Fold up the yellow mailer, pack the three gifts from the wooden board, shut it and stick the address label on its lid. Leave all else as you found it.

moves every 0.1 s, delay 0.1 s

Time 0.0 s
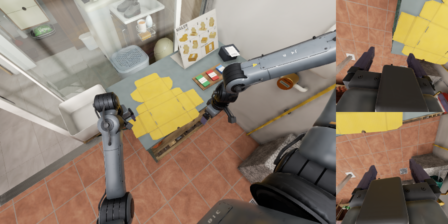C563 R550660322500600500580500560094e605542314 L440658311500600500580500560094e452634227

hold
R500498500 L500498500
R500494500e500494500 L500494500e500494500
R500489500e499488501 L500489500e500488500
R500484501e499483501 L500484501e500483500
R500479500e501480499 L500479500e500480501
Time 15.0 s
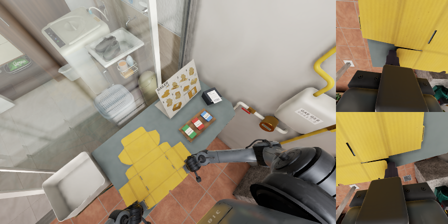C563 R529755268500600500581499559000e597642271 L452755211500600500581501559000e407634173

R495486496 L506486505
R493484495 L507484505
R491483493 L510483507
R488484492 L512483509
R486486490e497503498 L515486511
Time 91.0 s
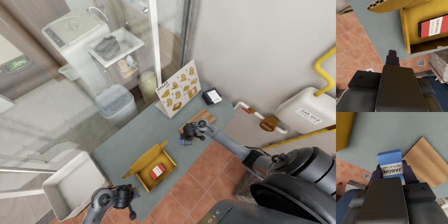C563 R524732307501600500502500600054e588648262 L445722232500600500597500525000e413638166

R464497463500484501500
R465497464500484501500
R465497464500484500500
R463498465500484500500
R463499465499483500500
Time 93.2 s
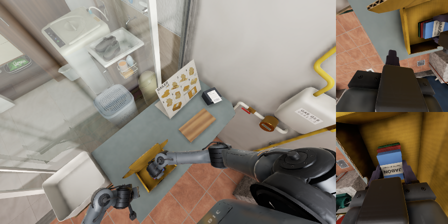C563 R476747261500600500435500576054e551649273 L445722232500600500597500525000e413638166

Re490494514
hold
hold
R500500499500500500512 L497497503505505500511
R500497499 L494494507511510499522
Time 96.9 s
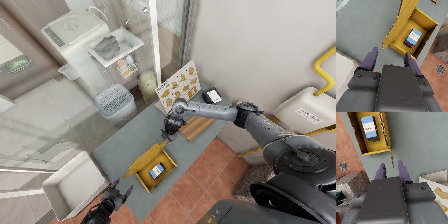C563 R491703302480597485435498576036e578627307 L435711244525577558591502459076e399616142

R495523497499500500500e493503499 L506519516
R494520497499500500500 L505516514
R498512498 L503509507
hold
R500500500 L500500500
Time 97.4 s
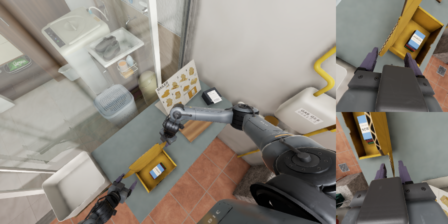C563 R489712301480597483435500576036e574628306 L437719250526578558591500459076e403624148

R499500500500500500464 L500500500500500500460
L500500500500500500460
L500500500500500500460
L500500500500500500460
L501500500500500500460
L501500500500500500460
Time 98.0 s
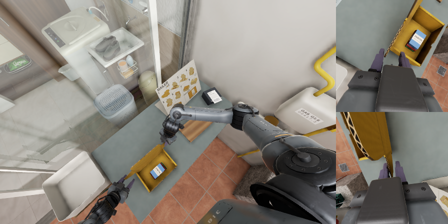C563 R489712301480597484435500576013e574628306 L437719250525578558591501459037e403624148

L501500500500500500464
hold
hold
L500500501
hold
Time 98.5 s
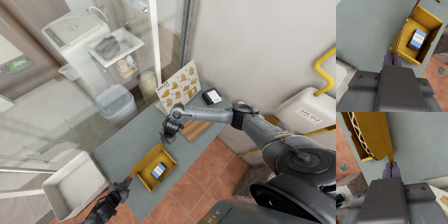C563 R489712301480597484435499576006e574628306 L438719250526578558591500459007e403624148

hold
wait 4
L498500501
hold
L499499500
hold
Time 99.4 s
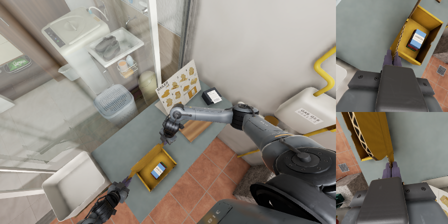C563 R489712301480597484435499576006e574628306 L437719251526577558591500458006e403624149

hold
R502500498500505500500 L501500499500496500500
R503500496501513500500 L503500498500491500500
R504500495501517500500 L505500497500487501500
R504501494500518500500 L505500498500486501500
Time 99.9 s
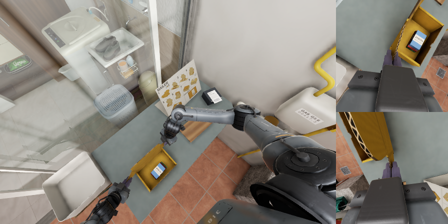C563 R489712300478597486442499582006e577629305 L438719250523577559593500464006e404624147

R504501495500519500500 L505501499501486501500
R503501494500519500500 L505501499501486501500
R502500494501518501500 L506500498500487501500
R502500494501518501500 L505500500500487501500
R501501493500519500500 L505501500501487501500
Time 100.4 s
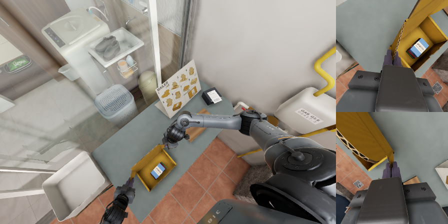C563 R491712297473596495474498597006e584631300 L441719249506577564599501490006e410628142

R501501493499519500500 L506500500501486501500
R500500493500518501500 L506500501500486500500
R500500494500518501500 L506500501501487500500e516511502
R499501493500518501500 L505500500501487501500e516512503
R499501493500518501500 L505500501500487501500
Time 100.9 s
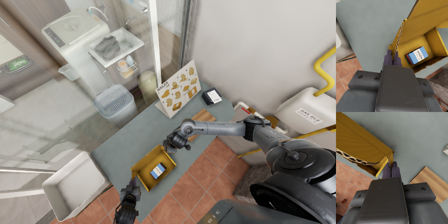C563 R492712294472596505510498599006e587634294 L444719249489576564599501515006e419635141

R499500493500518501500 L506500502501487500500
R497500493500518501500 L505501502501487500500
R497501494500518501500 L505501502501487500500
R497500494500518502500 L505500503500487501500
R497500494500518502500 L505499503500487501500
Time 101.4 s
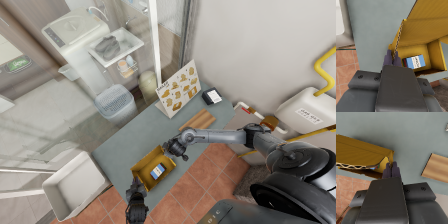C563 R491712290475596515544498590006e588639287 L447719250473575560592500540006e430642143

R496500494500518502500 L506500503501487500500
R496501494500518502500 L505501502502486501500
R497501493502518503500 L506502503503486502500
R497502492504513506500 L506503502505489503500
R500504491506507508500 L505504499507494505500
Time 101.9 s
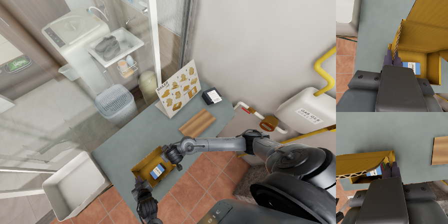C563 R489713287478595524573499568006e587641283 L450720251457573554578500563006e446649149

R503505492507503508500e491478538 L506504498508497507500
R505506492508501508500e483482532 L506505497509498508500
R506507493509500508500e475488525 L505506497509500508500
R507508494509500508500e469495516 L504506496509501508500
R507509494510499508500e463502507 L504507496510501509500
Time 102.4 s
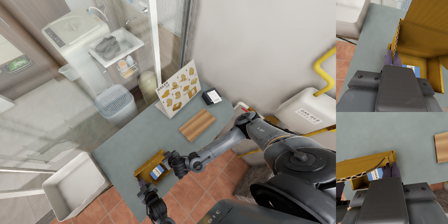C563 R491715282467586539578502562006e580632301 L452723249445558560573499568006e455651152

R508511494512498509500e463511494 L504509495511502510500
R507511494513498509500e476520480 L504509495511503511500
R506511494513497508500e492523472 L502509495509503511500
R506511495513496507500e502521469 L501509496508503510500
R505511496512497507500e507519468 L501509498508502509500e533500522
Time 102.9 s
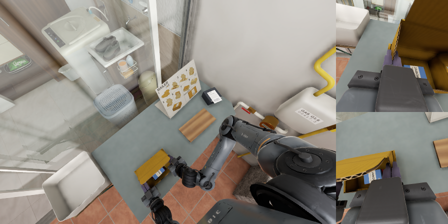C563 R495720279452569555576501565006e567638296 L454727247439532572576500565006e464652158

R504508496509498505500e506514474 L502508497506501507500e532499520
R503505497504499502500
hold
hold
hold
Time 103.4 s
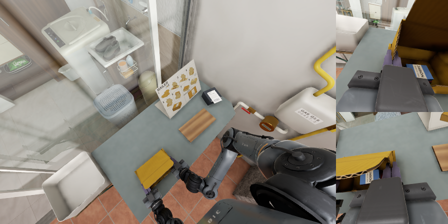C563 R497723278446558562574498567006e569644286 L455730246438519576578502563006e475653165

R499501500501499500510
hold
hold
hold
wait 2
R506494494500498498500e514500496
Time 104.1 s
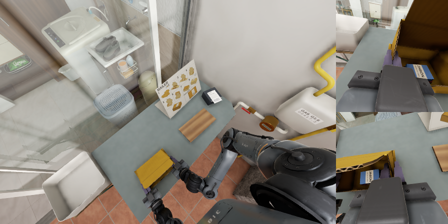C563 R497723278446557562574498567016e569644286 L454730246438520576578502563006e475653165

R517482484500496496500e538499488
R522477485502493494503e547495488
R515480496504489491500e539490499
R506484504504487489506e531487508
R503486506503486489500e527485509
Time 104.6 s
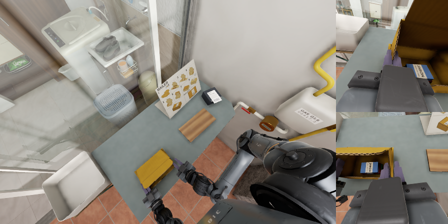C563 R504714274445562556563487576020e586642283 L454730246438520576578502563006e475652165

R504488506503486489500e522484512
R504489507504486489500
R503489507504486488505
R502488507503486488500
R502488506503486488504
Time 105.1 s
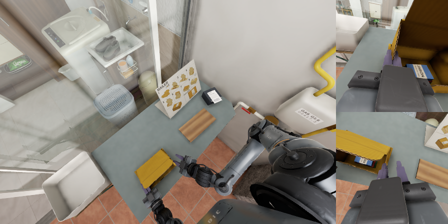C563 R506708277447571546536470588027e596633290 L454730246438520576578502563006e475653165

R501488505503486488500
R498488504503486489505
R495488503504486489500
R493487502504486488506
R491486501503486488500e493488516
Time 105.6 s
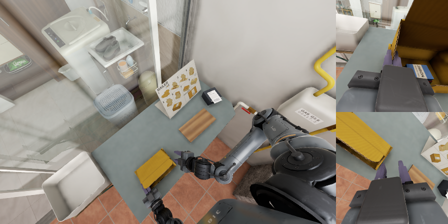C563 R505701279453580537503459591042e598625299 L454730246438520576578502563006e475653165

R489486500503486488507
R487486499503486488500
R485487496503487489505
R483489494503488490500
R480492489502488490500
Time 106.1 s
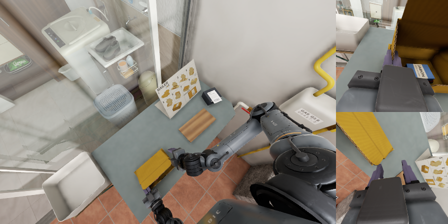C563 R498693279463588531469457585054e594622305 L454730246437520576577502563006e475653165

R473495481502488490500
R464500471502488491500
R455503465501489493500
R463506469502491492503
R482512478501495495500
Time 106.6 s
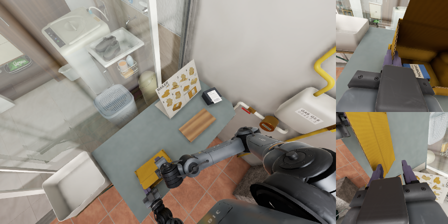C563 R481692266474592528443462572054e582641286 L454730246438519576578502563006e475653165

R499519489
R507523494
R507525494
R505527497
R502527501
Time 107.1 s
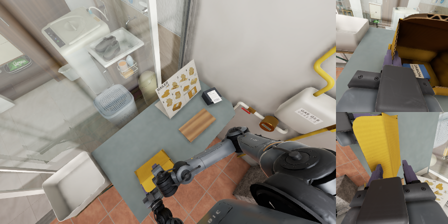C563 R480703260476593528439463571057e573643287 L454730246438519576578502563006e476652166

R498526505
R495524506499500500486
R494520506496500496500
R495516506492500493475
R495511506492500494500
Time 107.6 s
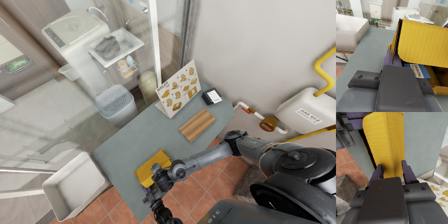C563 R478714262480595524438469572046e571645284 L454730246438519576577502563006e475653165

R496508507494500496500
R499508504
R501506501499501499500
R502506501
hold
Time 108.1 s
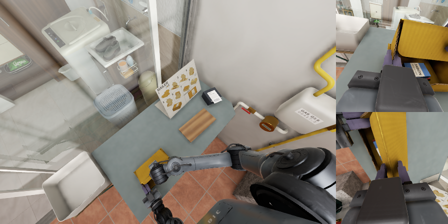C563 R476716264485597517436477574033e572650269 L454730246438520576577502563006e475653166

R502505501
hold
L502499500500501500510
L502499500500501500508
hold
hold
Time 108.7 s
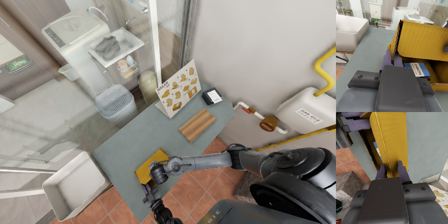C563 R476716264485597517436477574033e572650269 L454730246438519576578503563010e475653165

L501500498
L508498490e506498489
L515496482e512496480
L518495478e515494478
R502504500 L513494477e513493475
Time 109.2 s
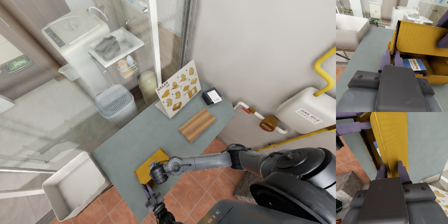C563 R476716264485597517436478574033e572650269 L459729240438520576578502563014e478651160

R504508498501501501500 L500495471498500498500e500491462
R506512495502501502506 L486496468496499496497
R507515494502501502500 L483496478492499493500
R506516494502500502510 L488496493489499490500
R506515495502500502500 L491497499487500488500
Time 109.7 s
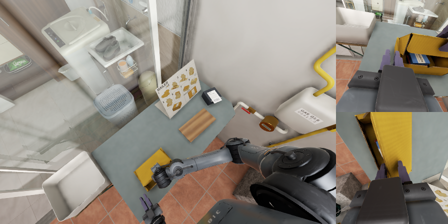C563 R479721261483596520437473573033e572648276 L456726227439532573577502564014e474647141

R506514496502501502513 L493497501487500488500
R504513496502501502500 L493497502487499489497
R504512497501500502500 L493497503487499489496
R503511497502500502500 L493496502487500488500
R504514496501500501514 L493496501487500488500
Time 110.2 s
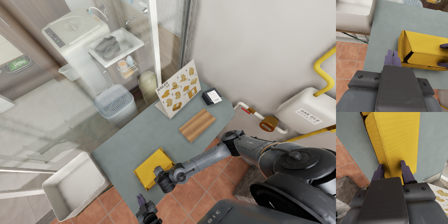C563 R481726259478594525439467572048e569645284 L452725228449562560577501564004e462642130

R507516494497500497500 L493497501487499488500
R506510493493500494512 L494497501487499488495
R507506492490500491500 L494496502488499489500e485500502
R507505493488500490506 L494496501489499490500
R507506493488500490500 L497497500493500494500
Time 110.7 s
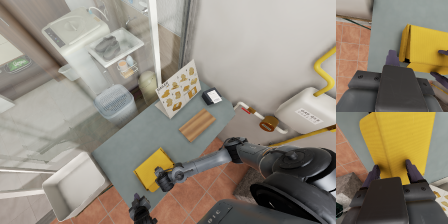C563 R483731256487598516436480574080e571648277 L448722229464584542576500565000e454641129

R505507495490500491500
R504509496492500493500
R502509498494500495500
R502509499497501497500e491502496
R501509500e494500504
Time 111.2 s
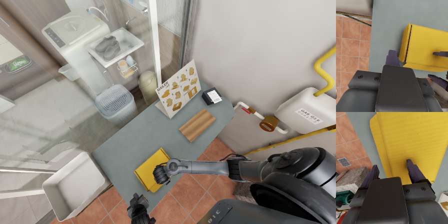C563 R485735254499600501435499576080e570653258 L448722229467586538576500565000e452641129

R502508500
hold
hold
hold
hold
hold
